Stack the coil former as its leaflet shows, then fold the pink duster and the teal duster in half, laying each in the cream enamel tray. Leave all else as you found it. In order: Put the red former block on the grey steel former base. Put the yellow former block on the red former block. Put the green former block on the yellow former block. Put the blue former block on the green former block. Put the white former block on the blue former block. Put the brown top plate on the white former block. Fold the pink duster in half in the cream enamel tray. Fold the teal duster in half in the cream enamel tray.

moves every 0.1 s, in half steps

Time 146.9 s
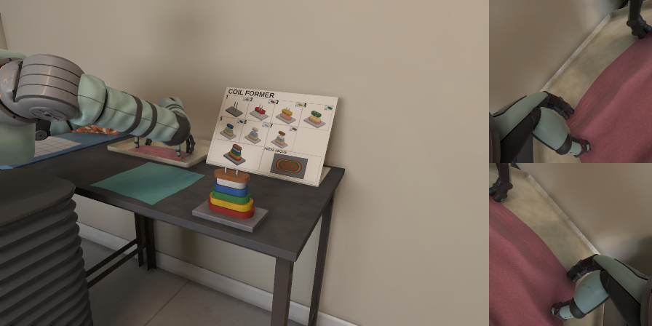C520 R449598546497600493544507590048t513509605i518570605m503569605e459552455 L403598568497600493456492410049t513491605i518430605m503430605e334568509

Ri500499500
Rt500505500i500495500m500495500 Lt500496499i500505500m500505500
R499504496 L499504496t500491500i500511500m500511500
R497504494t500505500i500495500m500495500 L497504494t500489500i500512500m500511500
R499504493t500504500i500495500m500495500 L496504493t500496500i500503500m500501500
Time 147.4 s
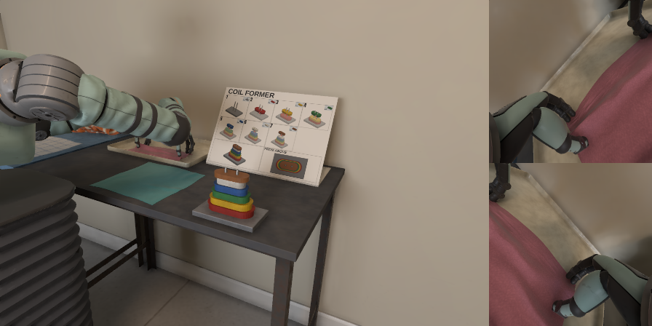C520 R449598546497600493544508590040t513513605i518566605m503565605e459552455 L403598568497600493457492410033t513485605i518438605m503439605e334568509

R497504491t500504500i500495500m500496500 L495504491t501486497i500508498m500503499
R497504491t500504500 L495504489t501478493i499513496m500507498
R497504491t500505499i500497500 L496504490t502476493i499515496m500509498
R496504490t500501500i500499500 L495502491i500511497m500507498
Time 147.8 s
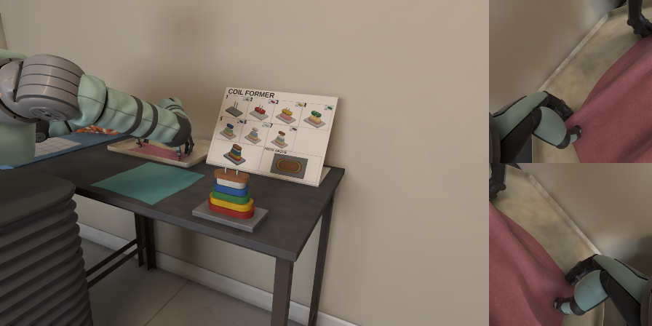C520 R449598545496600493544508590031t513517605i518561605m503561605e460553454 L402599566496600492456491410005t514465600i517450602m503446603e333570508

Rt500504499i500497500m500499500 L496500493t500495499i500504500m500504500
R496502493t500499500i500500501 L497498494t500501501i500502501m500501501
Ri500501500 Lt499504502i500500501
R499504496m500501500 Lt499504502m500500501
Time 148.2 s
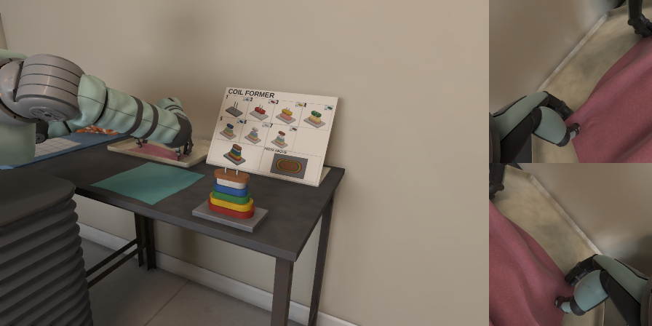C520 R448598544496600493544508589029t513519604i518559605m503560605e460553454 L401599565496600492457491410003t514465601i517451603m503448603e333570507

Lt499505502i500499501
Ri500502501m500501501 Lt499504502i500498501m500500501
Lt500504501
Lt500503501
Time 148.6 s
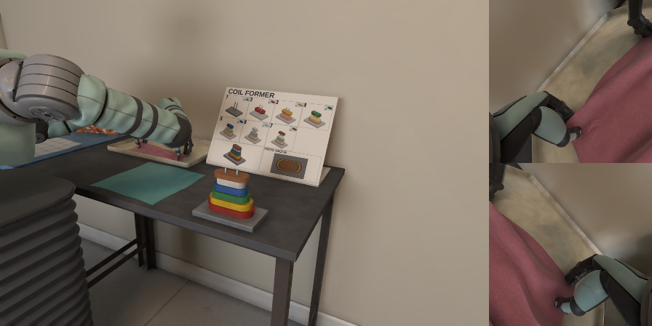C520 R448598544496600493544508590030t513518604i518560605m503560605e460553454 L401599565496600492457491410008t513470603i517451604m503449604e333570507

hold
Lt500502501m500499501
Li500498501
Ri500502500
Ri500503500 L500498500
hold
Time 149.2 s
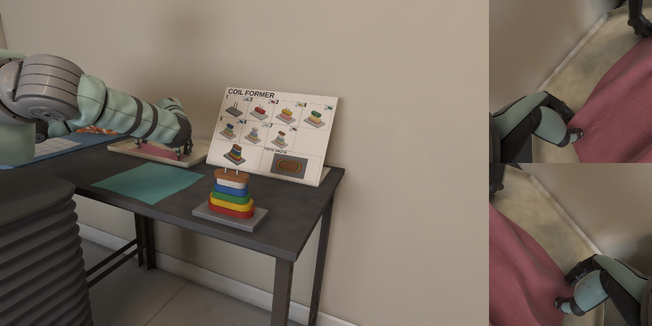C520 R448598544496600493544508590030t513518604i518560605m503560605e460553454 L401599565496600492457491410011t513473604i517450604m503449604e333570507

Lm500500501
hold
Rm500502501 L499498499
hold
Ri501503501
hold
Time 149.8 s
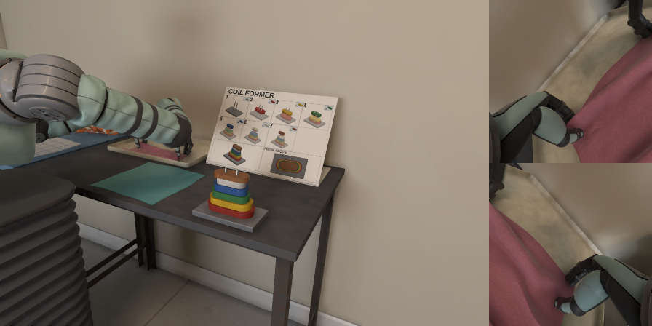C520 R448598544496600493544508590030t513518604i518560605m503560605e460553454 L401599565496600492456491410011t513473604i517449605m503449605e333570507

hold
R499504496501500499500 L499500499504500499500m500499500
R499504496506500497500 L499504496507500496500t500503500i501496501m500496500
R499506496507500496500 L499504496509500495500t500507500i501492501m500492500
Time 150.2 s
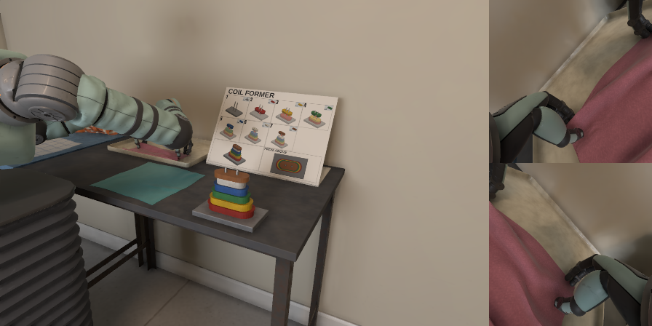C520 R448599544498600496544504590031t513518604i518561605m504561605e461554453 L401599565498600496456495410012t513474604i517449605m503448605e332571507

R499506496507500496500 L499504499507500496500t500508500i500491501m500491501
L500504500504500499500t500508500i500491500m500492500
R500504500501500499500i500502500 Lt500507500i500492500m500495500
R500504500500500500500 Lm500496500
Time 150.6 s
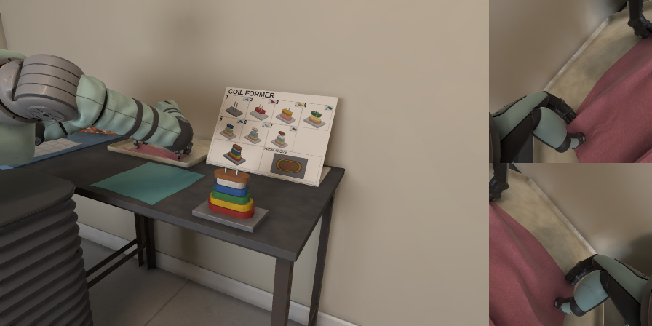C520 R448599544500600500544500590031t513517604i518561606m504561605e462555452 L401599565499600499456499410028t513480604i518440605m503440605e330573506

Rt500501500i500501500 Lt500505501
hold
Rm500501500 Lt500499500
R500504500 L501504501t501491499i500504500m500502500
R503504503501500499500 L503504506501500499500t501484496i500509498m500505499
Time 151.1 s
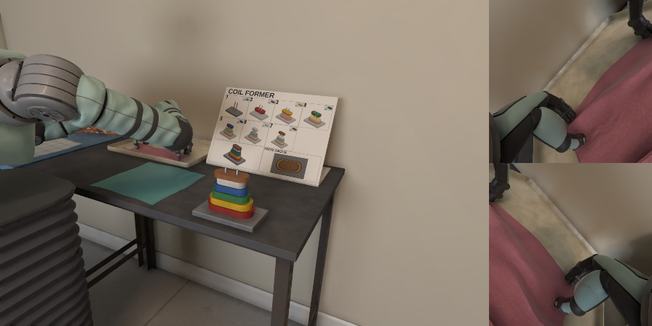C520 R448599544500600500544500590031t513518604i518561605m504561605e462555452 L402599566499600499456499410027t513479604i518440605m503439605e331572506

R504504507503500497500t500501501 L504504513504500499500t502481495i500511498m500506499
R505504509503500497500i500500501 L508502517506500497500t501488497m500505499
R505504509504500499500 L509500519506500497500t500497500i500502500m500502500
R504504507504500499500i500499500m500499500 L507500516504500499500t499504502i500499501m500500501
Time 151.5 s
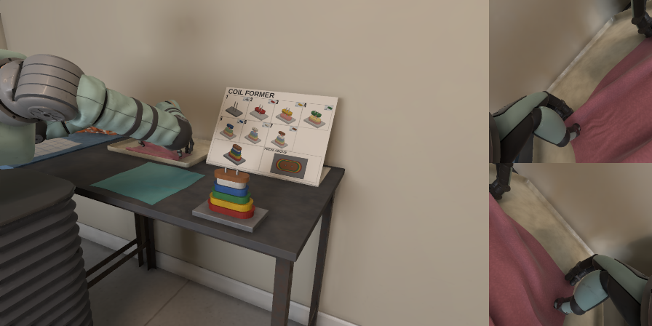C520 R449598546501600502544498590033t512516605i518562606m504562605e461554452 L403599570501600503456503410006t514466601i518448603m503445604e331571508

R504506504t501503500 L505500511503500497500t499506502i500498501
R503506503503500497500i500499499 L504500507t499506502i500497501
Rt501504500 Lt500505502
Rt501504499 Lt500505502i500498501
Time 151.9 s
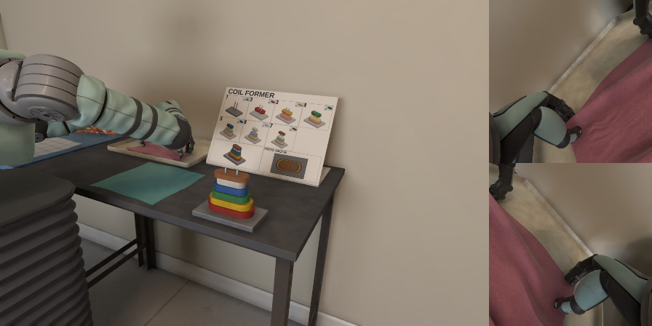C520 R450598547501600503544497590030t512518605i518560605m504561605e460554453 L404599571502600504456504410012t513470603i518445604m503444604e332570508

Li500498501
Lt500505502
hold
L500498500
hold
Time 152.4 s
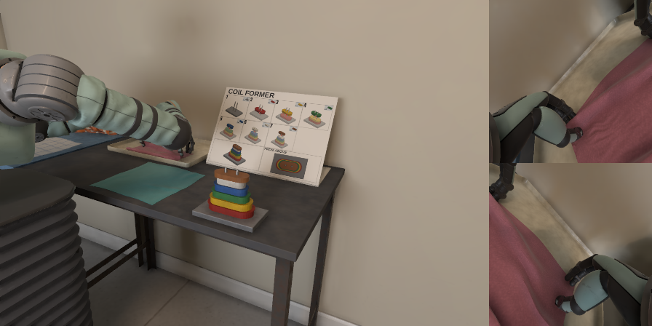C520 R450599547502600503544497590028t513520604i518560605m504561605e460554453 L404599571502600504456504410015t513472604i518444605m503444605e332569508

Rt501500500
hold
Rt500499501 Li500501500
L499498499
Rt500498501
hold
Rt501498500 Lt500501500
Lt500502500i500499500m500500501
R500504497t501497500 L499502499t500505500i500496500m500497501
R500502497 Lt500510500i500492500m500493500
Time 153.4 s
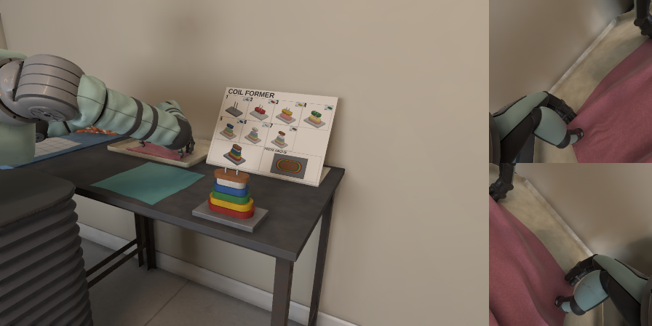C520 R450599547502600503544497590029t513519604i518560605m504561605e461554453 L404599571502600503456504410018t513474604i518443605m503443605e332570508

R500498497 Lt500513501i500491500m500492500
R500494497t500492501i500504500m500504500 L499494496t499508501i500498500m500498500
R499484496t500492501 L499484496t500512501i500495500m500495500
R499470493t500492500i500504500m500504500 L502470493t500509500i500498500m500497500
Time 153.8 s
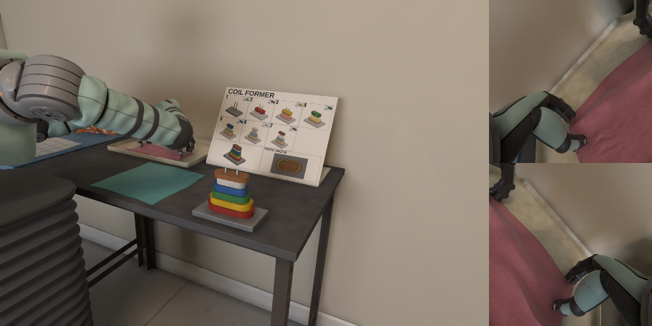C520 R450597547502600503544496590039t513513605i518564605m504564605e461554453 L404597571502600503457504410036t513485605i518436605m503437605e332570508

R499456490t500492500i500508500m500508500 L503454486t500510500i500492500m500491500
R499452487t500495500 L503452483t500508500i500491500m500491500
R500460489i500506500m500506500 L503462486
R500474492 L502476490
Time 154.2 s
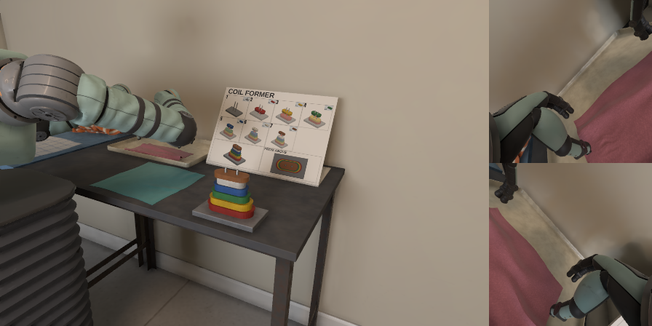C520 R450588545502600503544496590052t513507605i518571605m504571605e464551452 L405588568502600504456504410054t513494605i518427605m503427605e334569508

L502486496
L500494497
hold
hold
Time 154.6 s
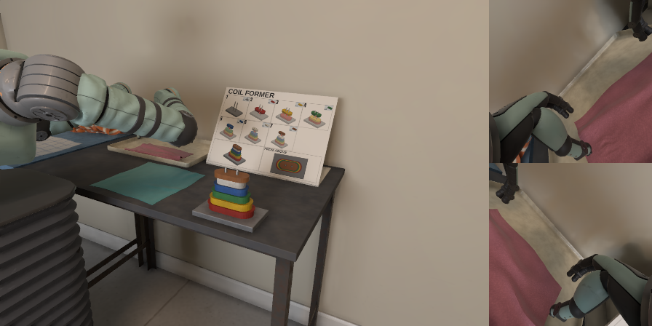C520 R450588545502600503544496590052t513507605i518571605m503572605e464551452 L406587568502600503456504410055t513495605i518427605m503427605e334568508

L492502497500490500500t500495500i500505500m500504500
L483508494499476501500t500490500i500510500m500510500
L475518491494460503500t500488500i500512500m500512500e507506493
L466526488491450503500t500489500i500511500m500511500e500500500
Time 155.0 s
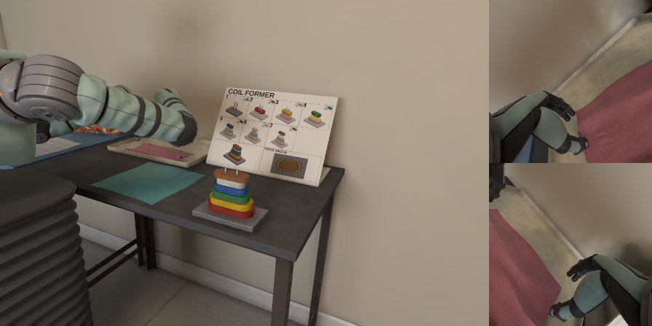C520 R450588545502600503544496590052t513507605i518571605m503572605e464551452 L401591567500600501478501402036t513486605i518437605m503437605e335570507

L468530489493452501500t500497500i500502500m500501500e499500501
L475530491496462501500t501490498i500507499m500503499e504504493
L485528493497476500500t500498500i500502500m500502500e506506492
L494522497t500496499i500504499
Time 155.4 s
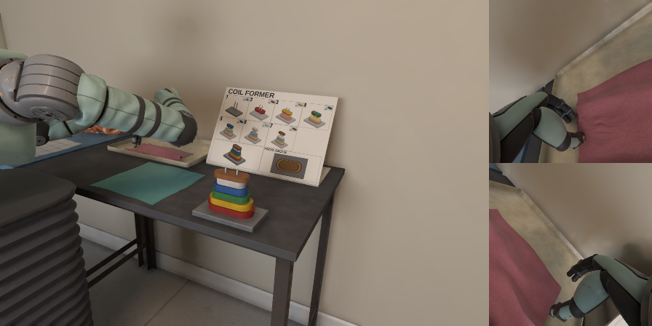C520 R450588545502600503544496590052t513507605i518571605m503572605e464551452 L397598565501600498502497400025t513479604i518442605m503440605e335572505

L497514497499498501500t501489497i500508498m500506499
L499506499t500499500i500501500m500501500
L499502499t500497500i500502500m500501500
Lt500498500i500501500m500501500
R499496499 Lt500499500i500501500m500501500
